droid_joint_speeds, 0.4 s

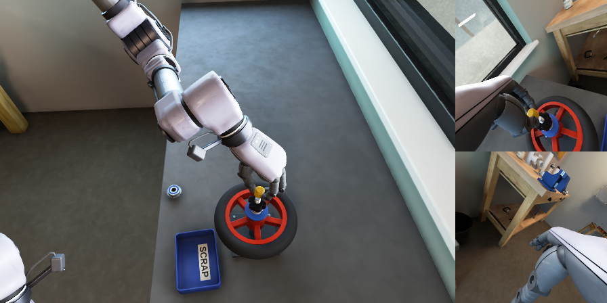R joints 52 -21 8 138 31 -137, 619 68 81, 0 0 -100, 100 0 0, 96, tips 15 -12 123, 26 105 124, 5 106 125, -16 106 122, -40 102 103. L joints 8 28 92 1 -74 47, 502 512 209, 0 0 -100, -71 -71 0, 10, tips 14 -34 124, 22 -60 125, 5 -58 125, -12 -42 56, -28 -40 51. Torso joints 644. Base. Camera 789 349 735, -60 20 -77, 34 94 -1

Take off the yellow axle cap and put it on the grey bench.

[0.02, 0.00, -0.04, -0.02, -0.01, 0.03, 0.00, 0.000, 0.000, 0.000, 0.000, 0.000, 0.000, 0.000, 0.000, 0.000, 0.000, 0.000, 0.000, 0.000, 0.000, 0.000, -0.14, 0.04, 0.15, -0.04, -0.09, 0.20, 1.00, -0.005, 0.042, 0.035, 0.003, -0.022, 0.014, 0.000, -0.020, 0.014, 0.000, -0.002, -0.002, -0.001, -0.002, -0.002, 0.000, 0.000, 0.000, 0.000]
